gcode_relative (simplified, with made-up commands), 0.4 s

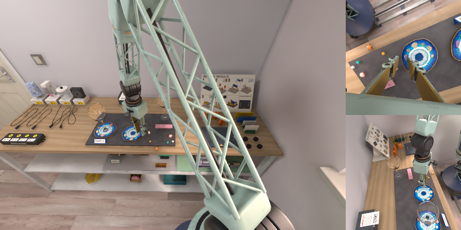R 722 68 62, 0 0 -100, 86 52 0, 36. Base. Camera 54 172 784, 66 -34 -67, -46 -89 0

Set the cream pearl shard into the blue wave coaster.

G91 G1 X-1.8 Y-38.1 Z-1.2 A0.1 B-0.5 C-19.1 S36.3
